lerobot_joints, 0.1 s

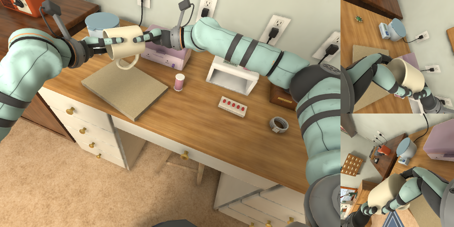R joints 69 66 -52 87 140 -32 68, 654 -143 967, 0 100 0, 86 0 -50, 81, tips 10 -9 104, 17 88 105, 4 82 106. L joints 70 22 -33 88 65 -62 142, 644 -92 968, 13 -99 -7, -76 -14 64, 72, tips 13 3 104, 18 -82 104, 3 -82 105. Torso joints 154. Camera 198 -35 1254, 50 -30 -81, -39 -92 10
{"right_j1.pos": 68.9, "right_j2.pos": 65.6, "right_j3.pos": -52.1, "right_j4.pos": 87.1, "right_j5.pos": 140.2, "right_j6.pos": -32.1, "right_j7.pos": 68.2, "right_grip.pos": 100, "right_thumb_x.pos": 10.5, "right_thumb_y.pos": -8.9, "right_thumb_z.pos": 103.5, "right_index_x.pos": 16.6, "right_index_y.pos": 87.8, "right_index_z.pos": 104.6, "right_middle_x.pos": 3.8, "right_middle_y.pos": 81.7, "right_middle_z.pos": 106.4, "left_j1.pos": 69.6, "left_j2.pos": 22.4, "left_j3.pos": -32.7, "left_j4.pos": 87.7, "left_j5.pos": 64.7, "left_j6.pos": -62.1, "left_j7.pos": 142.4, "left_grip.pos": 90, "left_thumb_x.pos": 12.6, "left_thumb_y.pos": 3.0, "left_thumb_z.pos": 103.9, "left_index_x.pos": 18.2, "left_index_y.pos": -82.0, "left_index_z.pos": 104.2, "left_middle_x.pos": 3.2, "left_middle_y.pos": -81.9, "left_middle_z.pos": 105.1, "t1.pos": 153.6}

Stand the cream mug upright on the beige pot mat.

{"right_j1.pos": 68.9, "right_j2.pos": 65.6, "right_j3.pos": -52.0, "right_j4.pos": 87.1, "right_j5.pos": 140.3, "right_j6.pos": -32.2, "right_j7.pos": 68.2, "right_grip.pos": 99, "right_thumb_x.pos": 11.5, "right_thumb_y.pos": -7.9, "right_thumb_z.pos": 103.5, "right_index_x.pos": 16.6, "right_index_y.pos": 89.8, "right_index_z.pos": 103.6, "right_middle_x.pos": 3.8, "right_middle_y.pos": 84.7, "right_middle_z.pos": 106.4, "left_j1.pos": 69.5, "left_j2.pos": 22.4, "left_j3.pos": -32.6, "left_j4.pos": 87.8, "left_j5.pos": 64.8, "left_j6.pos": -62.1, "left_j7.pos": 142.3, "left_grip.pos": 72, "left_thumb_x.pos": 13.9, "left_thumb_y.pos": -29.6, "left_thumb_z.pos": 103.4, "left_index_x.pos": 17.2, "left_index_y.pos": -57.2, "left_index_z.pos": 104.5, "left_middle_x.pos": 3.5, "left_middle_y.pos": -67.1, "left_middle_z.pos": 104.4, "t1.pos": 153.7}
